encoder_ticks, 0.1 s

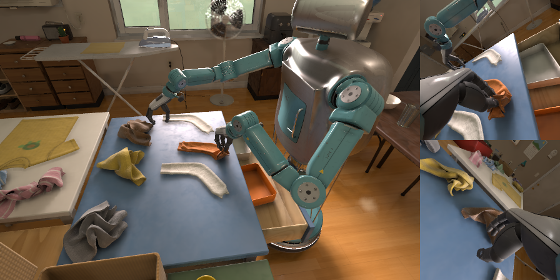R joints 73 19 -53 62 36 -68 31, 702 -166 187, 0 0 -100, 100 6 0, 45, tips 15 17 124, 21 77 125, 4 77 125. L joints 45 30 -45 121 50 -79 2, 437 57 177, 1 -3 -100, -51 86 -3, 0, tips 15 -39 125, 22 -51 126, 4 -47 125. Torso joints 252. Base. Camera 604 742 785, -12 -77 -63, -99 15 1
2882,2260,1443,2757,2463,1278,2400,45,15,17,124,21,77,125,4,77,125,2561,2390,1536,3423,2622,1149,2073,0,15,-39,125,22,-51,126,4,-47,125,252,0,0,2048

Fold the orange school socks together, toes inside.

2882,2260,1443,2756,2463,1278,2399,45,15,17,124,21,77,125,4,76,125,2566,2375,1532,3412,2604,1146,2090,0,21,-80,101,18,-25,111,6,-33,116,252,0,0,2048
